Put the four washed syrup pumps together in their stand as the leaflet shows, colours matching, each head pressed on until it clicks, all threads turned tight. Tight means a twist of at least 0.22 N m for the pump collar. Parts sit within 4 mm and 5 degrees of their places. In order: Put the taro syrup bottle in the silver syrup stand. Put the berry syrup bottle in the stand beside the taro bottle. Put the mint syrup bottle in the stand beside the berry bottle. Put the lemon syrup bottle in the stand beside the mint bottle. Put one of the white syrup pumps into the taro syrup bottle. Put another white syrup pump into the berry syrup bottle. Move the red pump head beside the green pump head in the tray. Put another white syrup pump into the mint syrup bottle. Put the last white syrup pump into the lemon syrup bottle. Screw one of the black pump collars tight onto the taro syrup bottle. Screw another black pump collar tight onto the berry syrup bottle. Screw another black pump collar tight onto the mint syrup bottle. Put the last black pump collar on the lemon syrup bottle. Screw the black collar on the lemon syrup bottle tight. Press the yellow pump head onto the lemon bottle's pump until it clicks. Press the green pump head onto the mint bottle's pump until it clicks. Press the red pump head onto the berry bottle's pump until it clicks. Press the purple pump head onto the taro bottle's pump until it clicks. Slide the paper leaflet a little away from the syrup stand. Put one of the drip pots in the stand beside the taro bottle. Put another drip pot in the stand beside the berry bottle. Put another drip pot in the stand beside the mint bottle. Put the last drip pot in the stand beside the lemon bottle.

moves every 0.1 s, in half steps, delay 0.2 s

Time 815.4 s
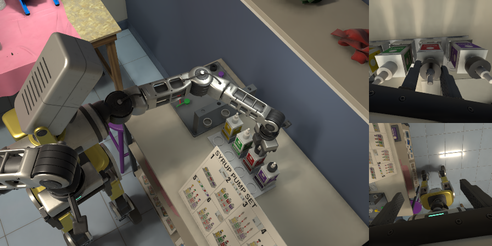C558 R452683306500600500421500438110e385653311 L585790401500600500522500402037e522727435

L499502502500582500500
L499502502500594500500
L499502502500598500500
L499502502502598501500
L502502501502598501500
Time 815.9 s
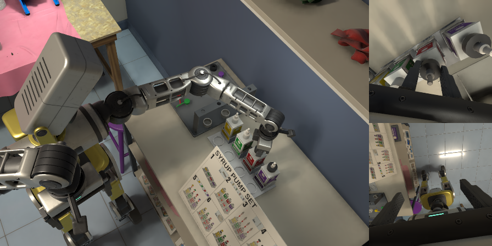C558 R452683306500600500421500438110e385653311 L585790401500600500464500407037e522727435

L501502503502598501500e503494499
L499502502502598501500
L501502503502598501500
L501502503502600501500
L501502503501600498500
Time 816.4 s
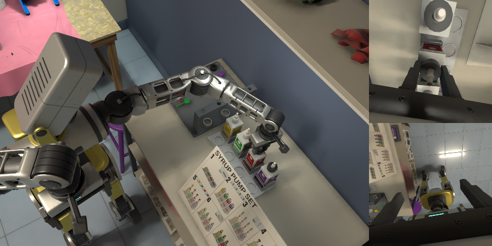C558 R452683306500600500421500438110e385653311 L585790401500600499404500471037e522726435

L501502503501598498500
L501502503503588499500
L501502503503574499500
L502502501501554498500
L500502500500528500500
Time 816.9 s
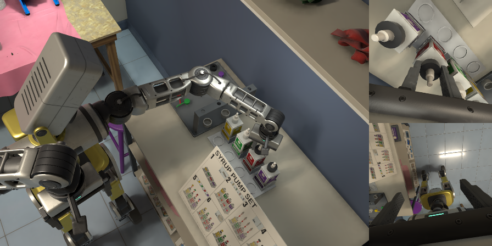C558 R452682306500600500421500438110e385653311 L585790401500600499416500555037e522726435

hold
hold
L498502499500504500515
hold
hold
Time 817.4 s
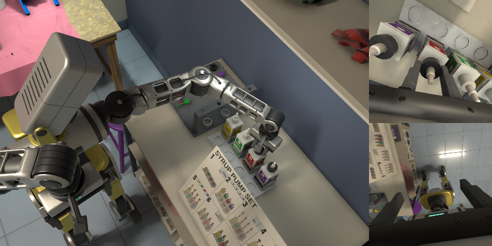C558 R452683306500600500421500438110e385653311 L585791401500600500431500572037e522727435

hold
hold
hold
L500496500
L500480500
L499460502500498500500
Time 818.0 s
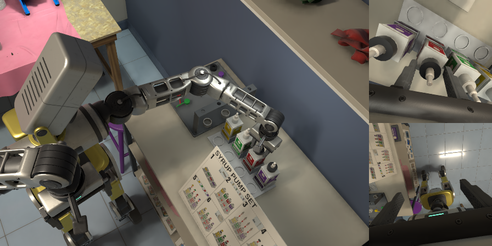C558 R452682306500600500421500438110e385653311 L585791401500600500432500573052e522727435

L497440510500494500500
L493426526500488500500
L483424554500478500500
L471430582499470502500
L462446604499460502500
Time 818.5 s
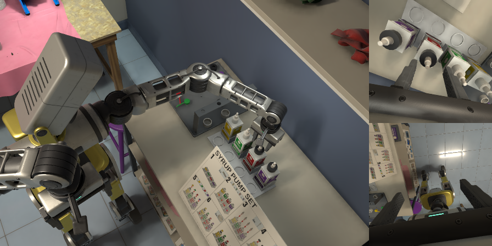C558 R452683306500600500421500438110e385653311 L584779404500600500429500570052e521724438

L456466615500454500500e444486574
L455486618502448501500
L455502618499444502500
L456522619499442502500
L457538618500440500500
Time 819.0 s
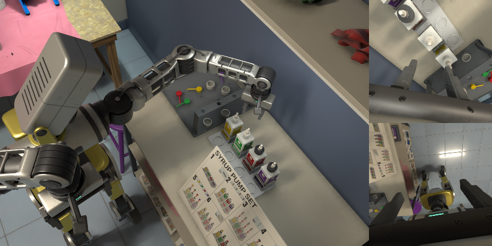C558 R452682306500600500421500438110e385653311 L575766430501600500408501539052e507720455

L460552612502442501500
L462562609502446501500e454508528
L463572602501450498500
L465580594501456498500
L471592577500462500500
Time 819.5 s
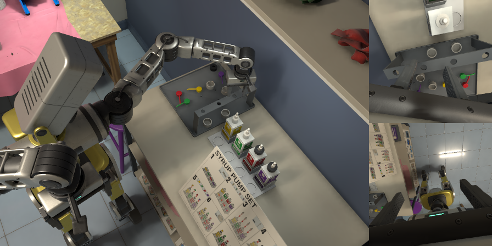C558 R452682306500600500421500438110e385653311 L563777461500600500401500486052e492718467

L479600559500470500500
L488596541500478500500
L492582528500484500500
L496562512
L498544504
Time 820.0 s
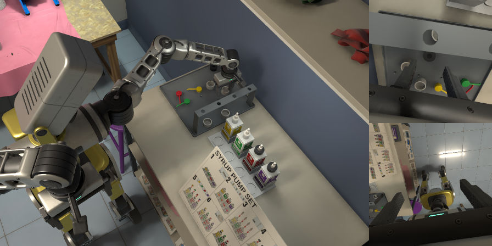C558 R452683306500600500421500438110e384653311 L556802480500600500411500455052e489724468

L500524500
hold
hold
hold
L500516500
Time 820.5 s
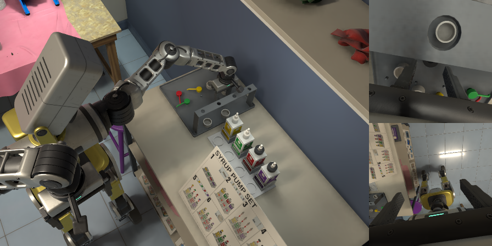C558 R452682306500600500421500438110e384653311 L556812482500600500412500452052e491729467

L498534499
L500544500
L500546500
L501540498
L500528500
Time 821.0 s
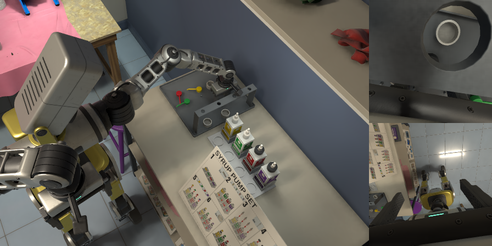C558 R452682306500600500421500438110e384653311 L556820482500600500412500452052e493731465

L499514502
hold
hold
hold
L500500500500500500460
L500500500500500500460
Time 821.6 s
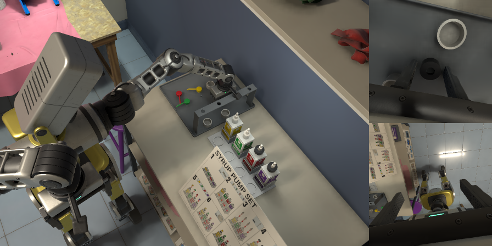C558 R452683306500600500421500438110e384653311 L556825482500600500412500452052e495735464

L500500500500500500460
L500500500500500500490
L501500498500500500490
L500500500500500500490
L500492500
L500476500500498500500
L495460504497492501500
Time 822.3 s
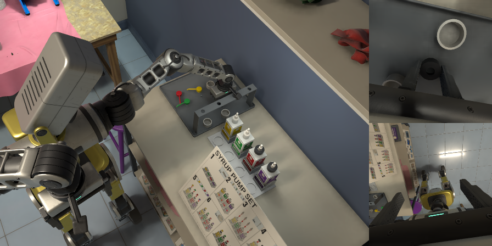C558 R452683306500600500421500438110e385653311 L556825482500600500412500452037e495735464

L487446511494484499500
L486428509492470498500
L488408501492452498500
L494400486493438501500
L499402472496432503500
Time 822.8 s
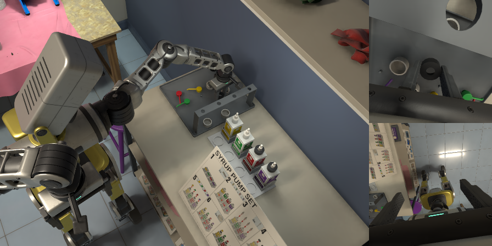C558 R452682306500600500421500438110e385653311 L554810483502600496422499438037e489729468

L509412457498430504500
L514422447500428504500
L521434437500426504500
L527448426500426504500
L531458419498428504500
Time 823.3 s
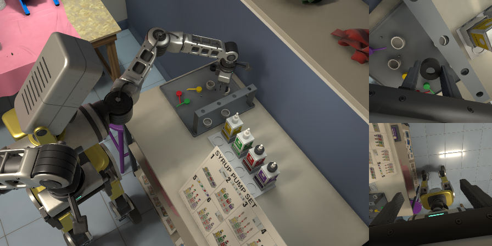C558 R452683306500600500421500438110e385653311 L555786473502600496474497404037e484716470

L532464415499428502500e531494484
L533466414501426503500
L534470412501426503500
L532476411501428503500
L532482408501428503500
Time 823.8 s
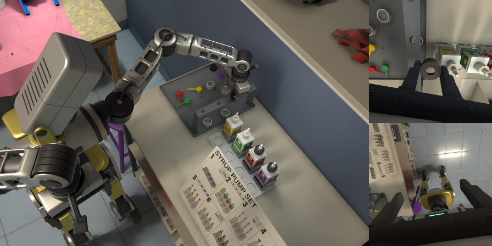C558 R452682306500600500421500438110e385653311 L563775451502600498540497408037e491712466

L532488408502428501500
L531494410500430500500
L527500417500436500500
L522506431499446502500
L516514452500462500500
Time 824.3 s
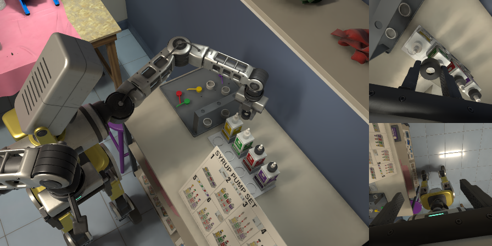C558 R452683306500600500421500438110e385653311 L572772427501600500587499451037e504714458

L507522477500482500500
L503520495500494500500
L500512500
L500504500
hold
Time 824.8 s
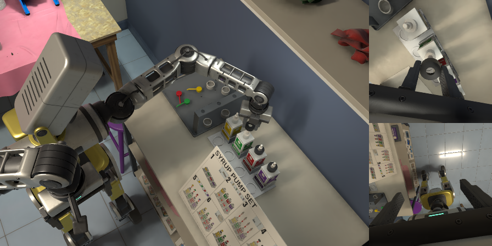C558 R452682306500600500421500438110e385653311 L575776419500600500596500473037e511718452

hold
L500514500
L498530499
L498538499
L500536500
L500534500
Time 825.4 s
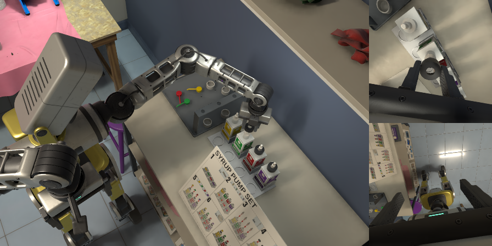C558 R452683306500600500421500438110e385653311 L575779419500600500596500472037e511718452

L500530500
L500524500
L500518500500504500500
L500510500500528500500
L500510500500556500500
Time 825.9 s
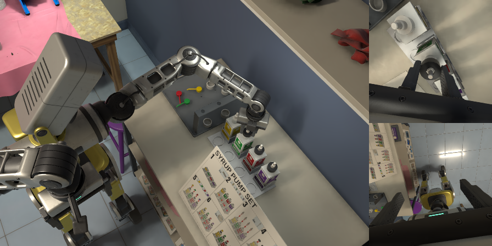C558 R452683306500600500421500438110e385653311 L574787419500600500596500472037e511718451

L502510501500584500500
L502512501500604500500
L502512501500612500500
L502512501500614500500
L502512501501614503500
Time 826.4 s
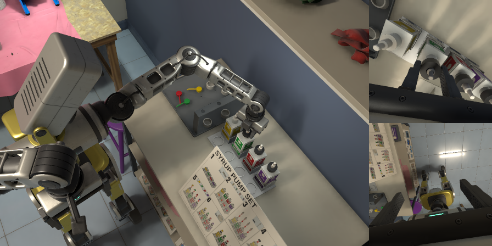C558 R452683306500600500421500438110e385653311 L574787419500600500566500425037e511718451

L503512499501614503500
L503512499500614500500
L503512499500616500500
L501512498499616502500
L502512496499614502500e504510500
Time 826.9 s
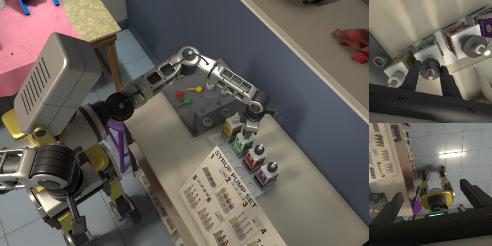C558 R452682306500600500421500438110e385653311 L574788419500600501470501404037e511718451

L501512498499614502500
L499512497501616503500
L499514497501614503500
L499514497501614503500
L499514497501616503500
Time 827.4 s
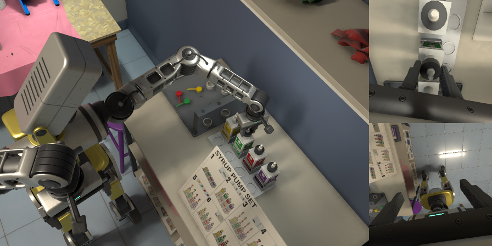C558 R452682306500600500421500438110e385653311 L575788419501600500403501477037e511719451

L499514497501616503500
L498514499504614502500
L499504497500614500500
L498504499500614500500
L498504499500610500500
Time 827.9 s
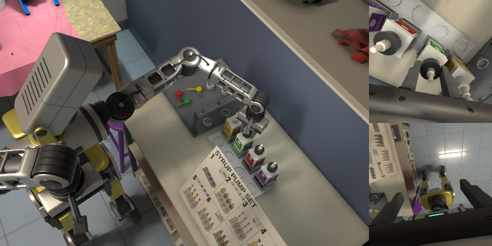C558 R452683306500600500421500438110e385653311 L575789419500600500431500572037e512719451

L498504499500594500500
L500504500500574500500
L500504500500544500500
hold
hold
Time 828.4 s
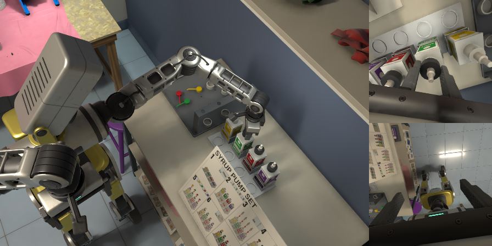C558 R452682306500600500421500438110e385653311 L575789419501600500513500599037e511718451

hold
L500500500
hold
hold
hold
L500500500500500500516
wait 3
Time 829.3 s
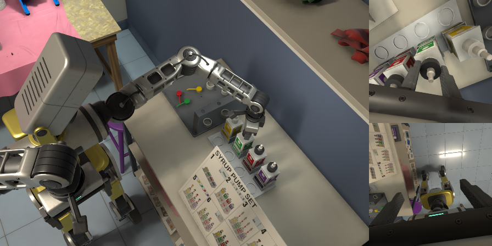C558 R452682306500600500421500438110e385653311 L575789419500600500520500598037e511718451

L500502500500490500500
L500502500500466500500
L500504500500438500500
L500502500500414500500
L500500500500400500500
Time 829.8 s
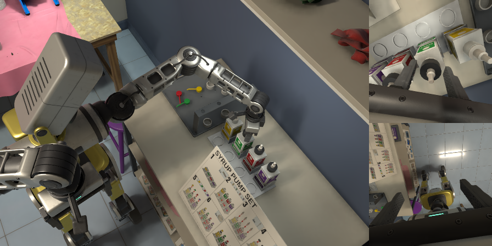C558 R452682306500600500421500438110e385653311 L574789419500600500509500600053e511718451

L500500500500394500500
L500500500500394500500
L500500500500394500500
L500500500498394499500
L500500500498394499500
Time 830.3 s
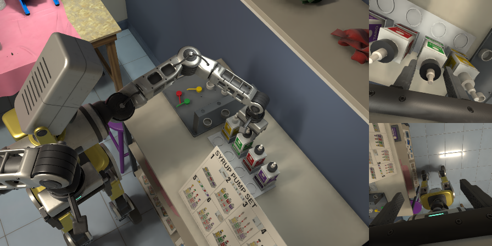C558 R452682306500600500421500438110e385653311 L575789419500600500428500570053e512718450

L500500500500392500500
L500500500500392500500
L500500500500394500500
L500500500500394500500
L500500500500394500500
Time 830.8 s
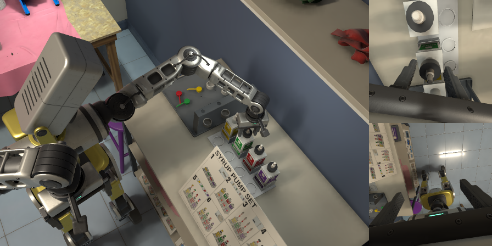C558 R452682306500600500421500438110e385653311 L575789419500600500402500479053e512718450

L500500500498394499500
L500500500498392499500
L500500500500392500500
L500500500500394500500e502506501
L500500500500394500500
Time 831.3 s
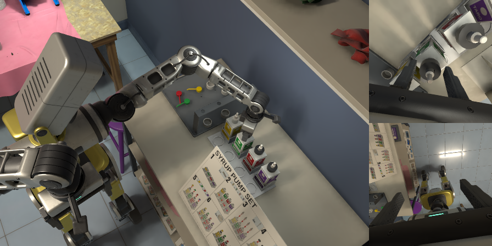C558 R452682306500600500421500438110e385653311 L574789419500600500464500407053e512717450

L500500500500394500500
L500500500500394500500
L499500497498392499500
L498500499498392499500
L500500500500394500500
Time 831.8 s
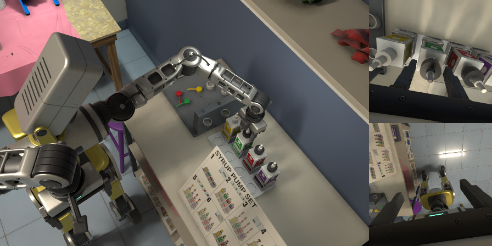C558 R452683306500600500421500438110e385653311 L575789419500600500557500418053e512718450

L502500501500394500500
L500500500500394500500
L500500500500392500500
L500500500500400500500
L500500500500416500500
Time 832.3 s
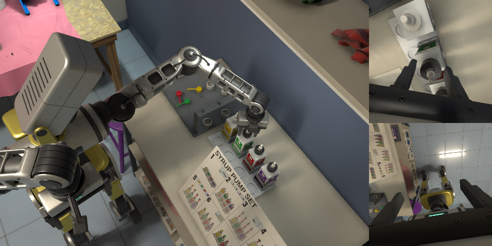C558 R452683306500600500421500438110e385653311 L574789419500600500600500502053e512718450

L500500500500440500500
L500500500501470498500
hold
L500500500500498500500
hold
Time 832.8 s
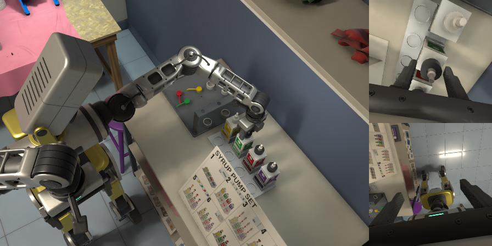C558 R452683306500600500421500438110e385653311 L574789419500600500578500563053e512717450

hold
L500500500500502500460
L500500500500502500460
L500500500500500500464
hold
